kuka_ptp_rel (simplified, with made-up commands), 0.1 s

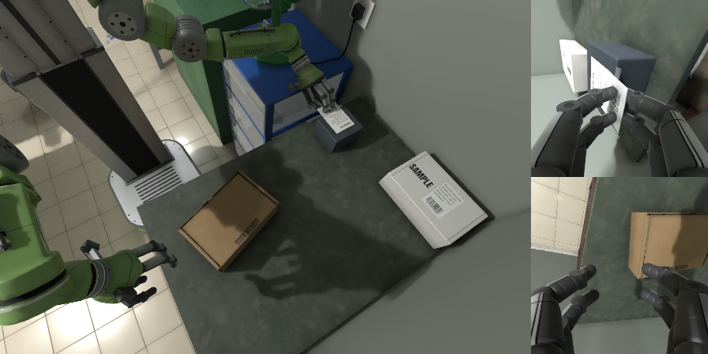R joints -10 33 31 44 63 -126 -46, 649 -21 181, 6 33 -94, -26 92 30, 55, tips 18 -36 147, 18 36 146, -18 36 147, -18 -36 147. L joints 69 9 33 45 74 -75 -53, 458 666 78, 82 12 -56, -55 -9 -83, 1, tips 18 7 147, 18 -10 147, -18 -11 147, -18 6 147. Torso joints 753. Base. Camera 821 137 799, -33 26 -91, 57 82 2

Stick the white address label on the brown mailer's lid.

L: GRIP(0.0)
L: SET_thumb({thumb_x 0.0, thumb_y -3.2, thumb_z -1.2})
L: SET_index({index_x 0.0, index_y 4.4, index_z -2.2})
L: SET_middle({middle_x 0.0, middle_y 4.1, middle_z -2.1})
L: SET_ring({ring_x 0.0, ring_y -3.9, ring_z -2.0})
